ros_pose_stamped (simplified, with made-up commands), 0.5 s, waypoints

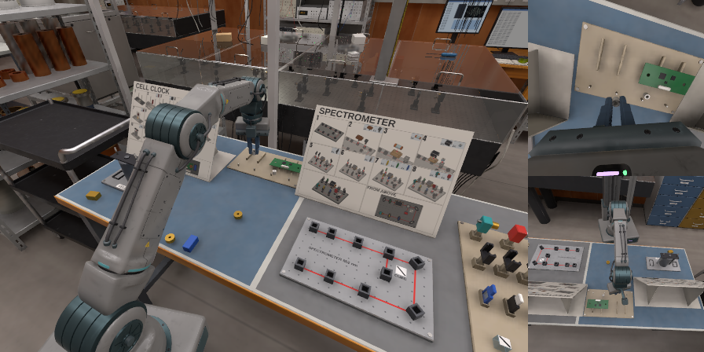R 684 -137 92, 1 0 -100, 9 -100 0, 13. Base. Camera -78 -333 595, 77 16 -62, 19 -98 -1
pose: {position: {x: 0.6839, y: -0.1375, z: 0.0915}, orientation: {x: 0.999, y: 0.043, z: 0.004, w: 0.001}}
gripper: {position: 0.0126}
base: {forward: 0.0000, left: 0.0000, turn_left: 0.000}

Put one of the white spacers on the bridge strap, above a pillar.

pose: {position: {x: 0.6435, y: -0.0799, z: 0.1938}, orientation: {x: 0.999, y: 0.043, z: 0.003, w: 0.000}}
gripper: {position: 0.0096}
